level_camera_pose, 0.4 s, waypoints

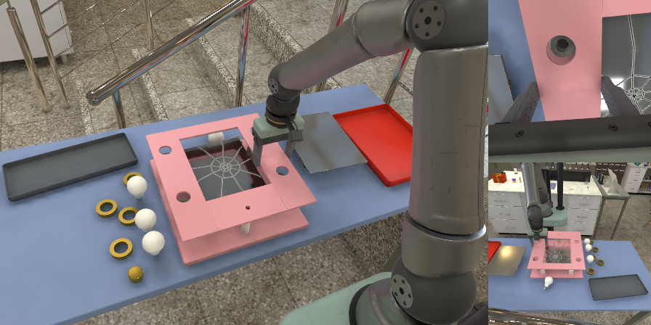R 126 655 673, 1 100 0, -92 1 -38, 76. Base. Camera 1626, 6 71 70, 100 -8 0
R532664418501600500408501462076 B500500500

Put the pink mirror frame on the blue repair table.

R500662402500600500409499459066
